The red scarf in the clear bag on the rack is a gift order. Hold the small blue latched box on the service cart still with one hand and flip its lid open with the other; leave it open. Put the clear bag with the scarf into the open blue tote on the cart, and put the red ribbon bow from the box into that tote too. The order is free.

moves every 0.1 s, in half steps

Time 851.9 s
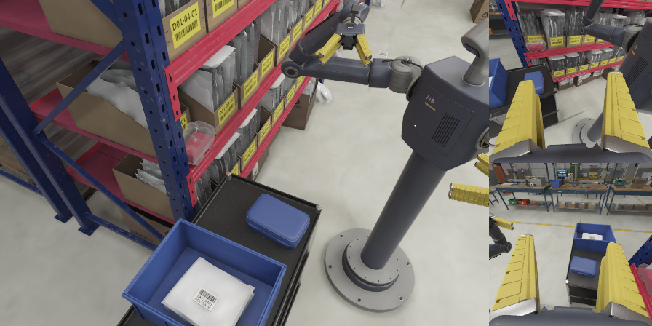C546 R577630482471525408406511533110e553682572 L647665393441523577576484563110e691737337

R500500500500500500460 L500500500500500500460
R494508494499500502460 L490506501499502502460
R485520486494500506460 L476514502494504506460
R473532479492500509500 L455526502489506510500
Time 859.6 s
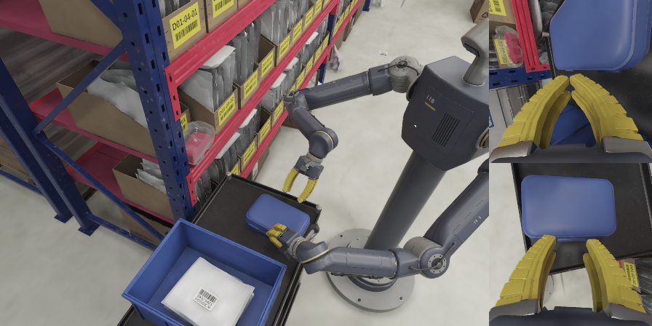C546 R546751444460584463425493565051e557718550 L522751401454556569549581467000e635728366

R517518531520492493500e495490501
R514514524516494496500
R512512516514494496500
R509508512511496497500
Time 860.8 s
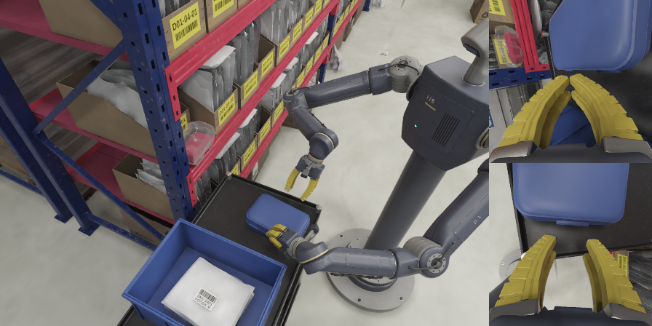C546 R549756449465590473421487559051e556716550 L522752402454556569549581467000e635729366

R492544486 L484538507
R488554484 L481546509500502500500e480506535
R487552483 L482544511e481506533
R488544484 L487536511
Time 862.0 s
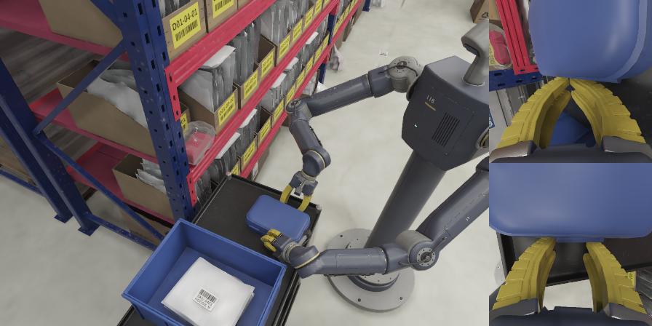C546 R544771443465590473420486558051e560726545 L518765404453556568548581466000e632732373

R476496477513506526500 L517520542
R475490476530510552500 L516522544
R477482472533512559500 L514522543
R476482474520510542497 L512524539
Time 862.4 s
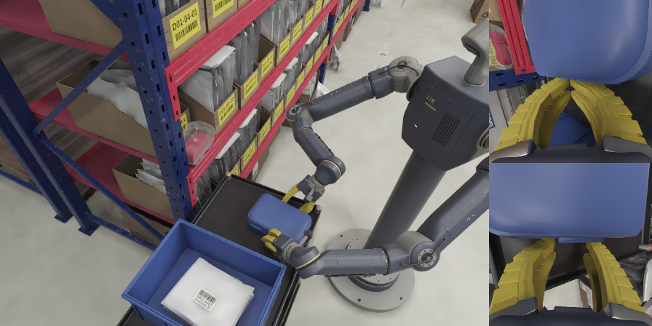C546 R545770442442581488429457556050e560727535 L519764404454556569548581466000e632732373

R480488483509504519503 L507522536
R482494494508498507500 L499518530
R488496500505490503500 L495514520
R494494506502480501500 L495512513
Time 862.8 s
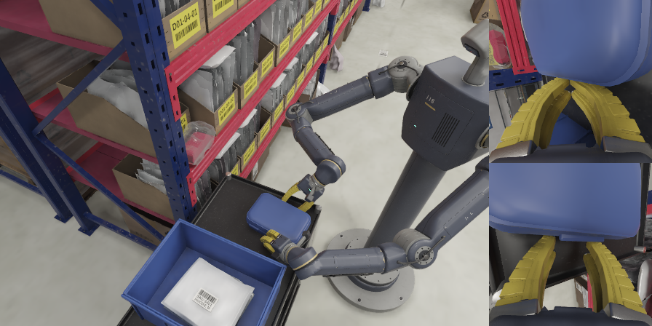C546 R544770443443581486426457552055e559726535 L518766404455556569549581467000e630730374

R501494505500480500500 L497506510
R503496502500488500500 L499502506
hold
hold
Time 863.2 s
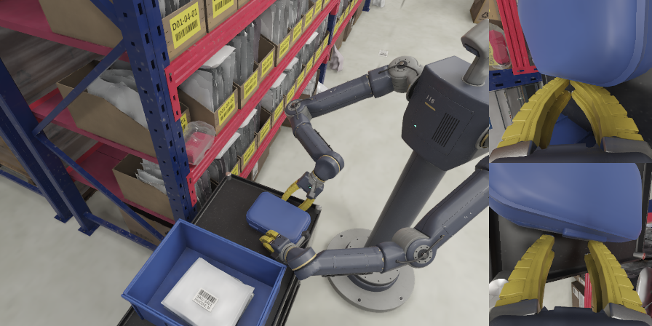C546 R545769444444581481422458547057e559725540 L517766405455556570549581467000e629730375

hold
hold
R502504501494496487500
R507508504486494473500 L500500507
R509510508479492469500 L502500508
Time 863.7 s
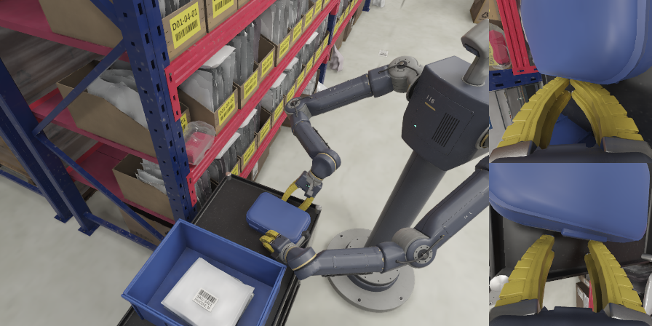C546 R545770445453585476418468548057e559724544 L517766405455556570549581467000e629730375

R511508509477492472500e514506564 L502496504500498500500
R507494516482492480500 L508478493501494494500
R499478522487492490540 L517456482502486489500
R493474524490490494540 L530446473505478484500
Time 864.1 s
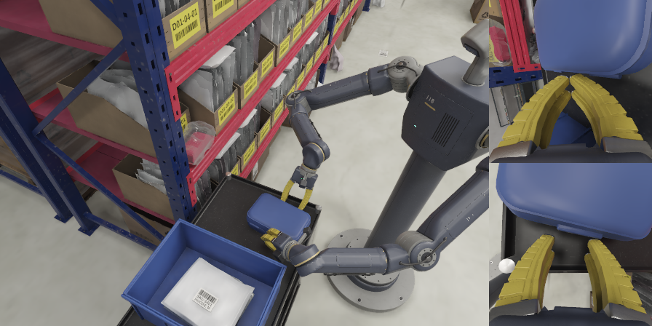C546 R546769448467586461412487546057e561723557 L519761404454557567554579470000e633731371

R490478524491490495540 L539448472506474478500e543514458
R481486521493492496540 L546466476507472476500
R474494517493494496540 L551486484507472476500
R471500511495494497539 L555500486507472476500
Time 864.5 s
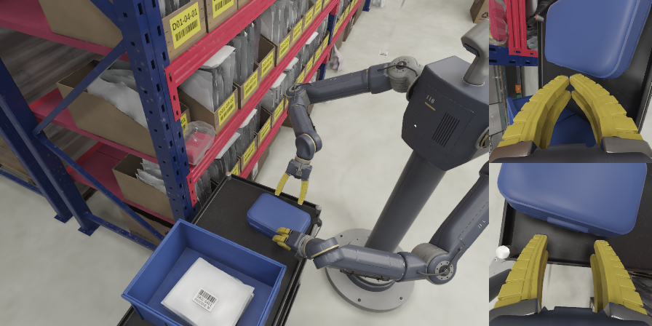C546 R543765452473585454409493541084e562719566 L529754399450563560571569486000e643735363

R471500511495496497500 L555500486507470476500
R471500511495496497500 L554502487507470476500
R471500511495494497500 L553502489507472476500
R470502508495494497500 L552504494505472475500e533514487
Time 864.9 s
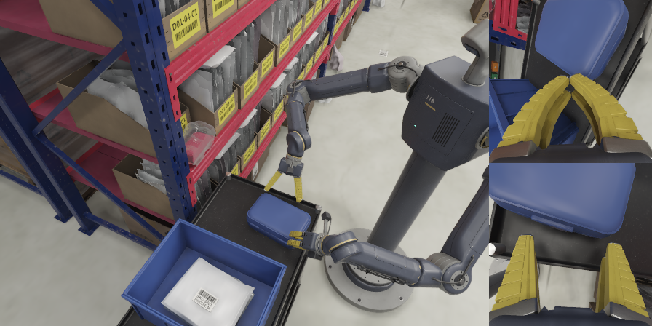C546 R536765454476583450407496537110e562718570 L541754396449569551583556507000e653739357

R473504507495494497500 L551506500505472475500
R475508504495494497500 L547508507507472476500
R478510501493494496500 L546512513507472476500
R484512495493494496500 L543514521505470475500
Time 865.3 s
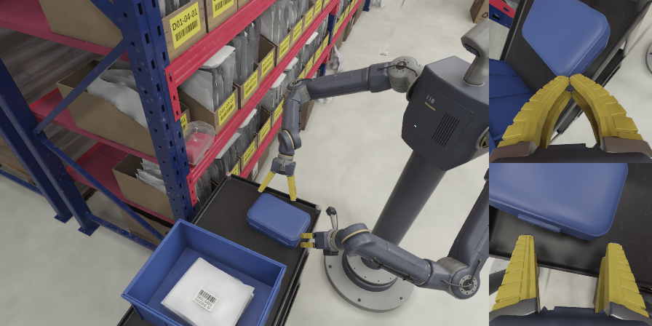C546 R531767455481582446406500533110e563717571 L552755397451576543587540528000e659742355

R488514493493492496500 L540514526505470475500
R492516490493492496500 L539516532505472475500e507492488
R493516492493494496500 L538518538505472475500e502478476
R492516493493494496500 L537518540507472476500e497474477
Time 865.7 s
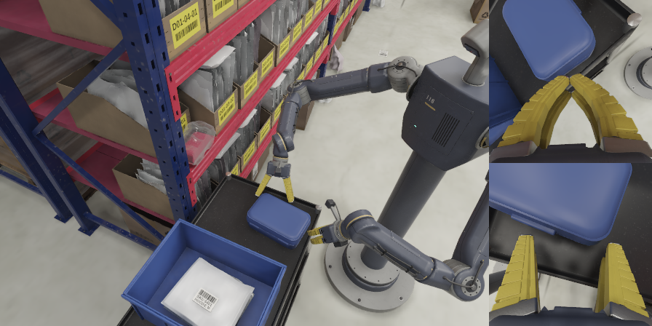C546 R528770453487579441404505528110e563719571 L561759404457583536584523549000e661741353

R492514493493494496500 L534522541507472476500e493478484
R496508495 L531524539507470476500e488478488
R499502497498498499500 L526528538507472476500e483480493
L513532529505478480500e484490504
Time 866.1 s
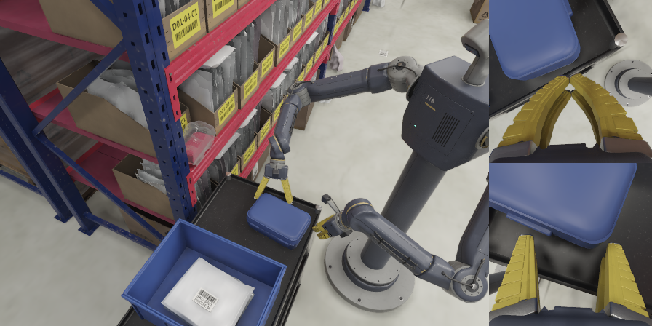C546 R527772452490578438403508524110e564720570 L567764412464588531574506567000e659736350

L500532516504484486500e483496509
L496520507502492492500
hold
hold
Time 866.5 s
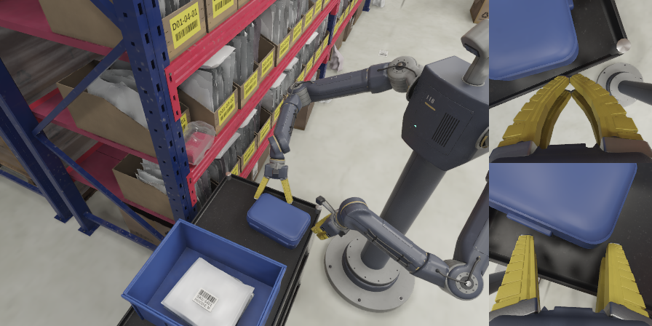C546 R527772452491577438403508524110e564720570 L567769415468590530569500573000e657736352

hold
R501502491 L496504507500498500500
R501504482503498499500 L490508513500496500500
R501504482503496499500 L489508515500496500500
R501504487503496499500 L490506513e489494503
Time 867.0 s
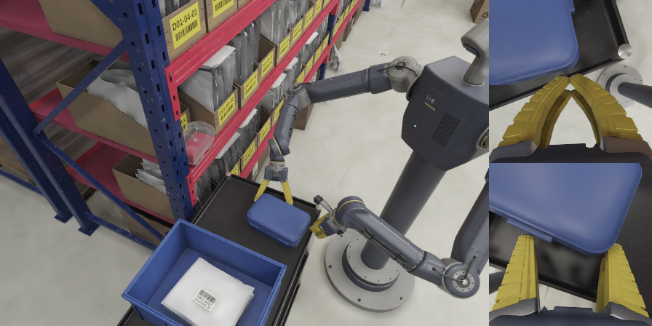C546 R527773450492578438403508523110e563721567 L566770417468590529567500574000e655737353

R505504487502496501500 L488506512e487486499
R510504487502492501500 L485504510500502500500e486488501
R515504486502490501500 L484504512e484494507
R519504483500490500500 L482506515499504502500
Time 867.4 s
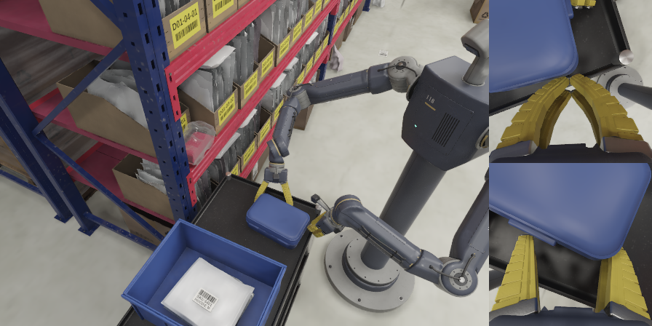C546 R527773448493579439402507520110e562721565 L564771418468590529567500574000e653734353

R522504483500492500500 L485506514
hold
L486504513502504501500
hold
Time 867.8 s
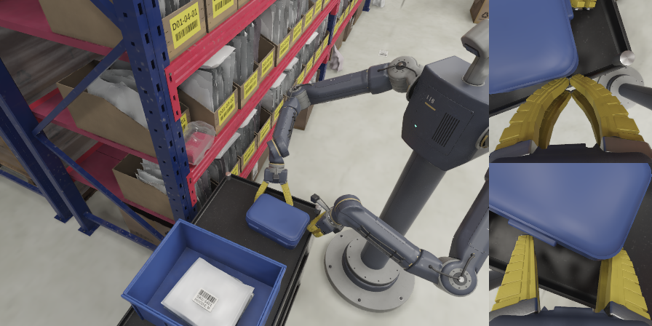C546 R527773448493579439402507520110e562721565 L563771418467590529567500574000e653735353

hold
R524502482499490497500 L489506519
R526502478498492496500 L490508524
R528502477498492496500 L491508527
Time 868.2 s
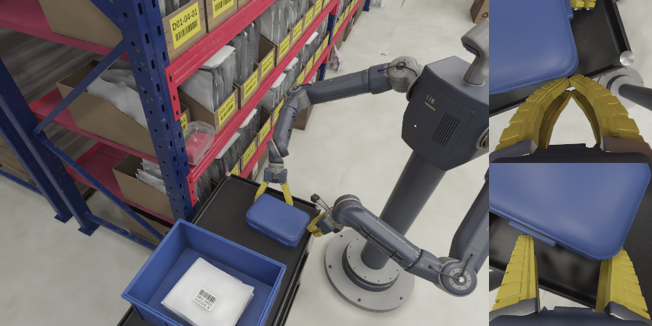C546 R527773448493579439403508521110e562721565 L564771419467590529567500574000e653735354

R530502476498490496500 L490508524
R530502476498490496500
hold
L485506517
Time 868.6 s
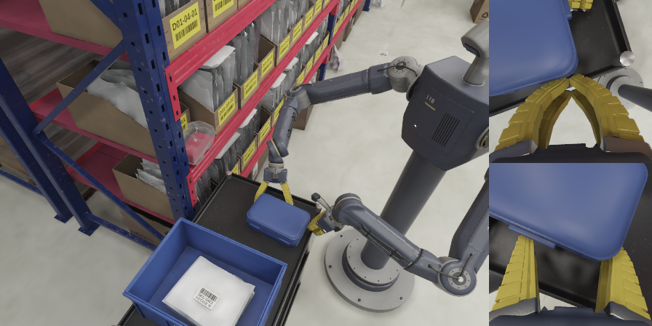C546 R527773448494578438403509521110e562721565 L564771420467590529567500574000e653735354

hold
R529502475498490496500 L485508517
R529500475494494490500 L484510519
R529498475488496484500e506518490 L484514519
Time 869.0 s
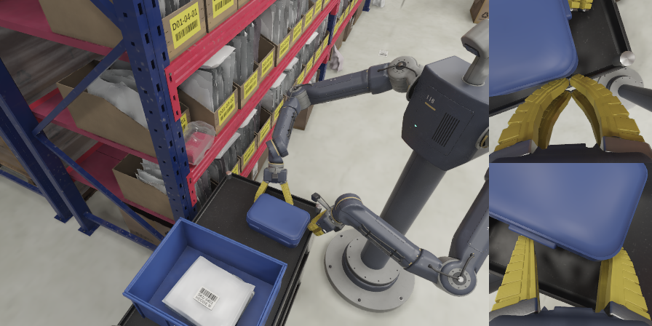C546 R527773448494578437403510521110e562721565 L564771420467590529567500575000e653735354

R527496474487500479500e517538487 L484516519
R524494475487502474500e525556480 L484518519
R526496476489500475500e519546479
hold
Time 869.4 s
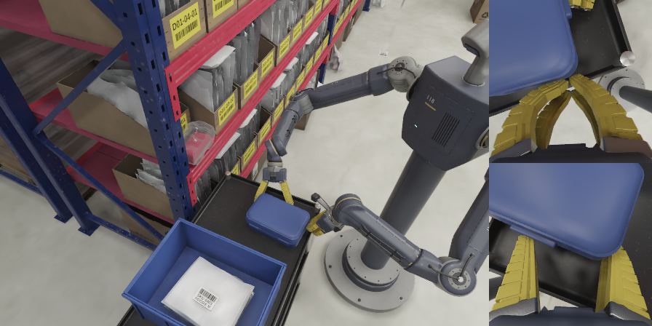C546 R527772447497575433404515522110e567729565 L563771420465589529566501575000e653736354

hold
R523500476493502477500 L485518521
R522500474490506473500 L481518524
R523500472486506469500e516536477 L481518524
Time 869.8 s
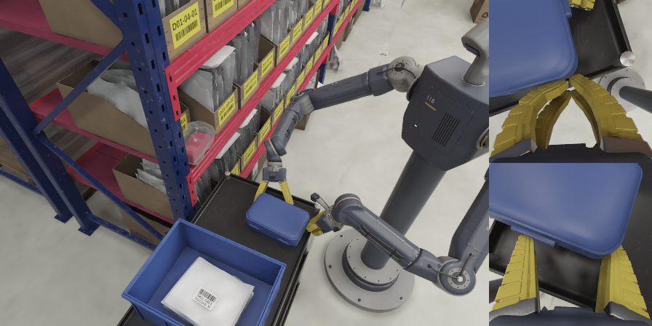C546 R527772447497573432404518524110e567730565 L563771420465589529566501575000e652736355

R526498471483504465500e540576459 L483518525
R527502474485502466500e541576454
R529506475e522542466
hold
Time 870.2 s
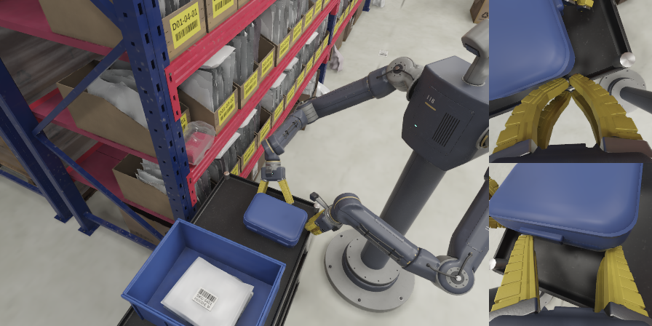C546 R528770446502569427407528525110e574741561 L562771421466589529567501575000e651736356

hold
hold
hold
hold
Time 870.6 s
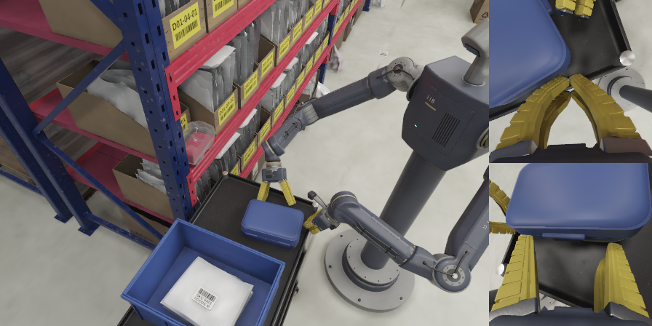C546 R529770445504568427408531524110e573741560 L561772422467590529567501574000e649735356

R500514500498500492500 L503496502503492499500e504496493
R494514506499500495500 L507478495504480500500e508484479
R496516507499500497500 L501470475507472504500e516488477
R502516501499500495500 L490474457507470508500e524498479
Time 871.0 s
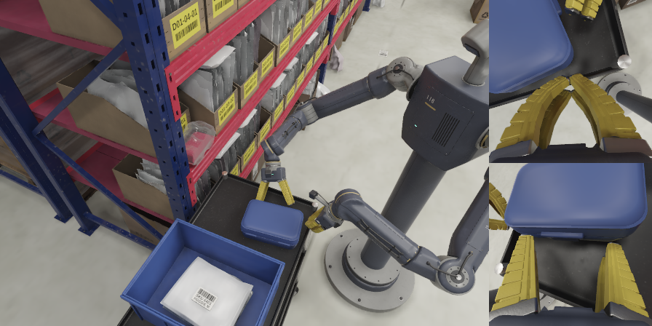C546 R528770445503568427408530524110e574741560 L562768420462589526557500582000e651733353

R509516496 L483486453505470507500e522498483
R515516495498500492500 L477492456505470507500e512492484
R520516493 L473496475503476506500e500490493
R521516492 L475500492501482505500e490492501
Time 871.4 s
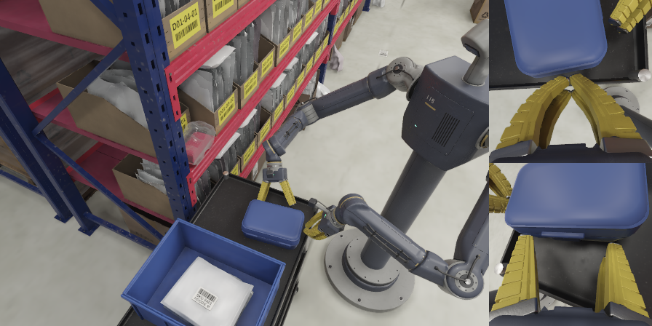C546 R530770445503568427408530525110e574741560 L557765412452586520539500592000e654731350

R516516493 L476500505501490503500e483492506
R512514495 L483500506502494501540e484490504
R509502505498502499500 L494498503504492500540
R508490514498506508500 L508494502507490500540
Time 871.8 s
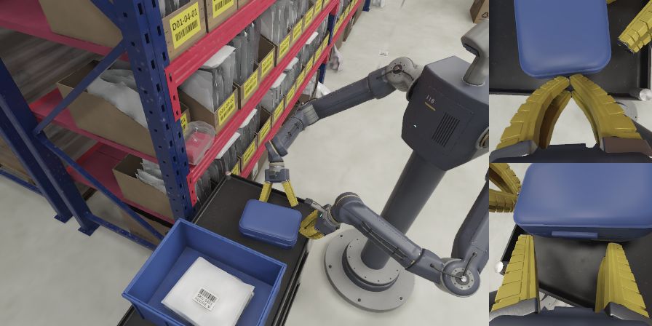C546 R532770444502568427408529525110e575742561 L554765413450585518532498595000e651730351

R504474521493512517500 L519492504510486499540
R497462521487518522500 L520490505513484498540
R489458519481520524500 L518488508515482497540
R486456515479520525500 L515488511515482497540e511504497
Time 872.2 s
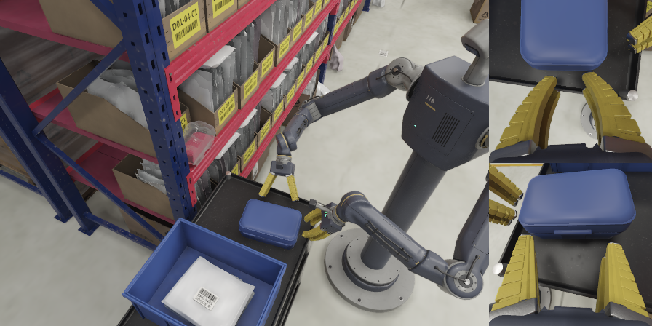C546 R531763449482561423408517534110e581744569 L558763414449583520520489597050e654733351

R485458514477520524500 L511488513515482497540e505494491
R484460516474518524500 L510488515515482497540e504500498
R481462517472516523500e543526525 L508488518515480497533e503510506
R478462515471514522500e527506532 L504488521515480497500
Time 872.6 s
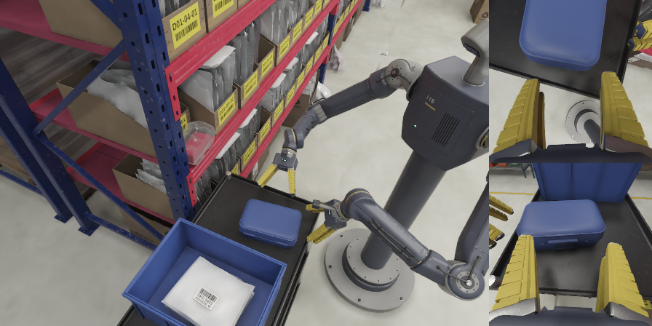C546 R528754452462541417411508544110e591751575 L560760417447582523506477597104e655733350

R474464513470510524500e513492533 L501488522515482497500
R472468512470504524500e504484533 L499488522517482498500e494508510
R470470508471498525500e486468531 L497490526517482498500e490498506
R469474505473492526500e465450528 L494490526515482497500e488500509
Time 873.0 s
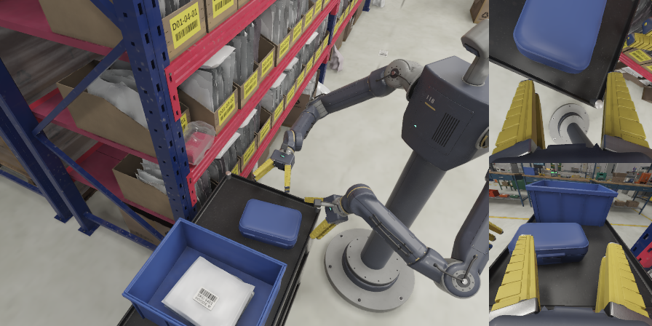C546 R522747455454515412412502547110e591747582 L560758422445580525492465593110e654735353

R467482501479484527500 L492492525515482497500e487502511
R467490501487480527500e425404514 L490494524515482497500e488500509
R469500501494476522500e423402501 L490496522514482499500e487504514
R476508498503472518500e431412487 L489496523514482499500
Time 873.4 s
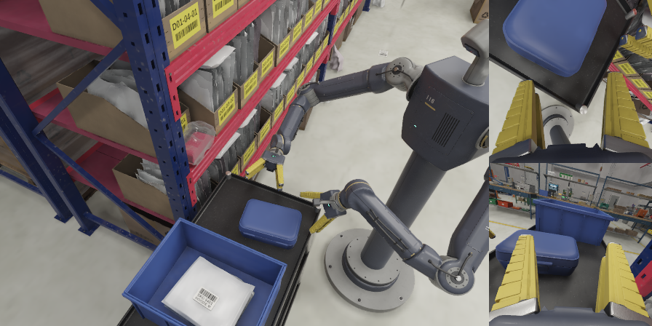C546 R515744455466498406407489534110e576729584 L558756427443578526479455587110e651735355

R477514496513470514500e437418477 L487500522515482497500e490514522
R482522492518468508500 L483502520515482497500e487502514
R484526491523470504500 L482502522515482497500e484494507
R489530491527472502500 L482504519514482499500e485492505
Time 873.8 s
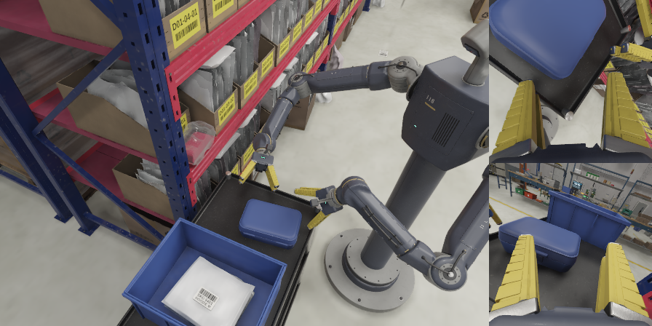C546 R510748453488507401403479511110e563712578 L554756433441576527466446577110e648736359

R492534490531476499500 L485506514512486500500e489494503
R493536489533478496500 L488506509510490499500e493496500
R494538490534480494500 L493502505e497496501
R495538488535484492500
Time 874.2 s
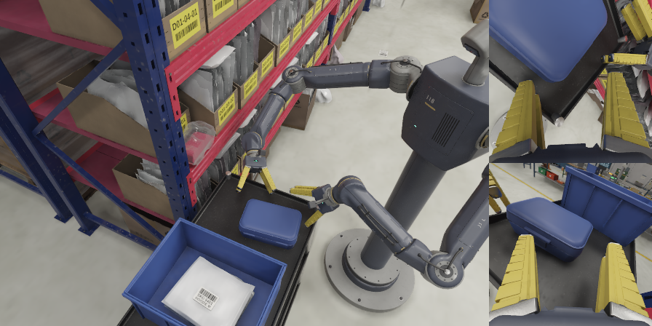C546 R509756451505529404402481489110e554698567 L552758435439574527460441570110e646735359

R498538487536488491500
R498540487537490489500
R499540490537492489500
R500538488537494489500
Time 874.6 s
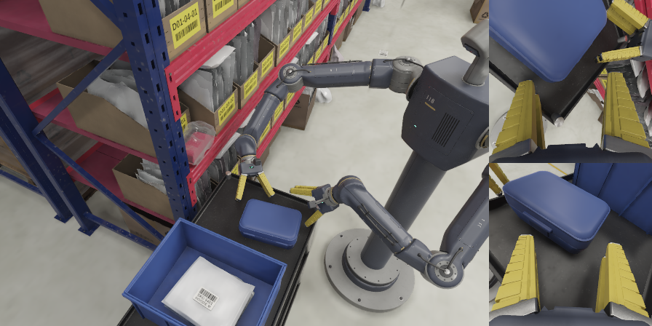C546 R508765449515552416403493478110e548688553 L552758435439574527460441570110e646735359

R501530491531496490500
R501522491523498493500
R502514497512500495500
hold
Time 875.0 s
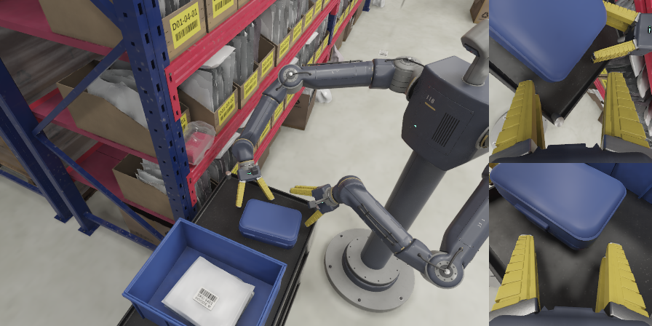C546 R508770447520564426403503476110e546683542 L552758435439574527460441570110e646735359

hold
hold
R506506482 L493512500
R512512468 L486522501500498500500
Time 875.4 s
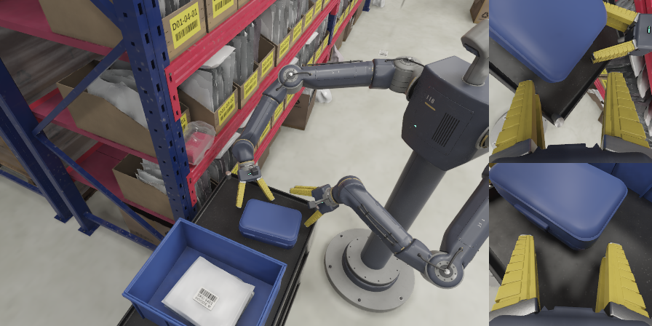C546 R509770446520564426403503476110e546683541 L551758435439575527460441570110e646736360

R514512469 L486522501
R509506480 L489514503502500501500
R515502486501500498500 L490508506502504504500
R521504487501498498500 L486504508503508506500
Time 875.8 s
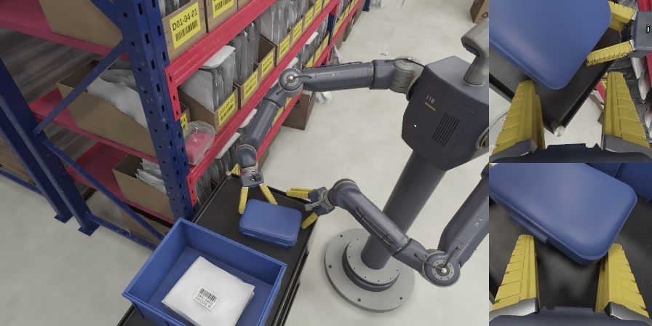C546 R512772441521564426403504476110e546685538 L548762436439574529461440570110e646738362

R525504489 L484502507503508506500
R530506488499496497500 L481502509504508509500
R531506486 L478502510
hold
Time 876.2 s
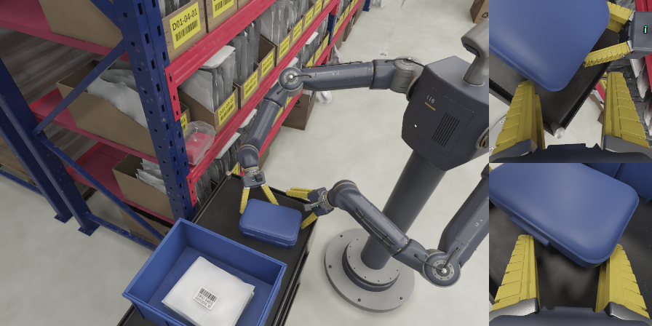C546 R512772440519564425402504479110e546684539 L548762436438573529462440570110e647738362

hold
hold
R547506479503486488500 L469504517508518514500
R563504472502486476500e499502462 L460506521509522517500
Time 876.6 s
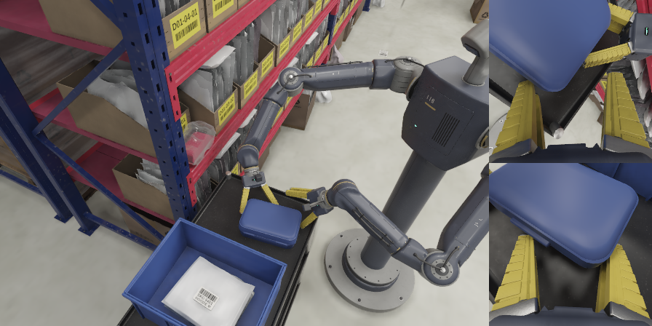C546 R512771441519564425402506480110e546684539 L548762436439573530461439570110e646738363

R570504467501488463500e500510456 L460512521511520518500
R570500464499492453500e502526457 L462518526513520517500
R498504499501498505500e501498503 L500500500500500500500
L504498500498502496500
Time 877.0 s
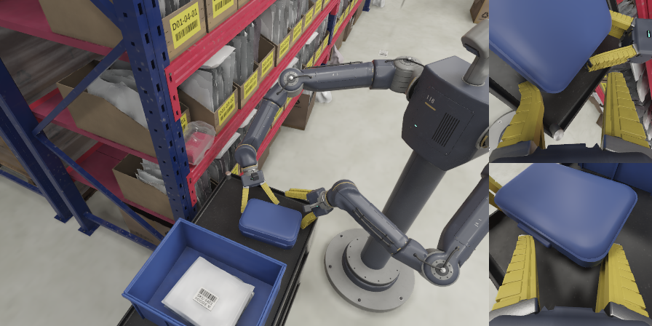C546 R515770440526560424403517481110e546685538 L549762434439575524455442568110e645737362

R481506509502500513500 L488500509
R473506514502504513500
hold
hold
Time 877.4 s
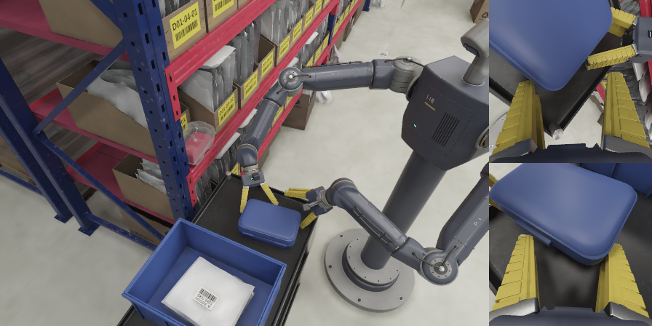C546 R513771441521562424402511482110e546684539 L547762435439574527459441569110e645737363

hold
hold
hold
R496502507501496503500 L503502499500500500500
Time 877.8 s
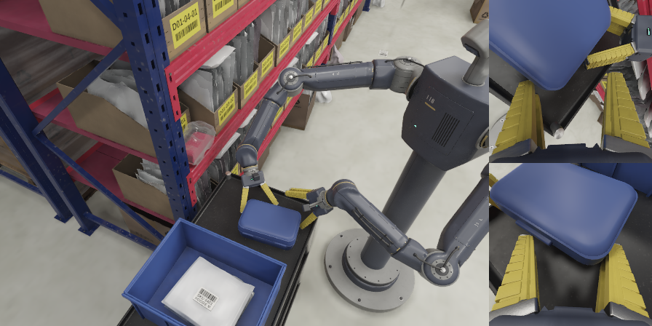C546 R513771441521562425402511482110e546684539 L547762435439574528460440570110e646738362

R487504514501496505488 L508502498500498500500
R480506511501494510500 L509504501500498500500
R480508502503492511500 L507506504e499494495
R488508497 L502506504e496490495
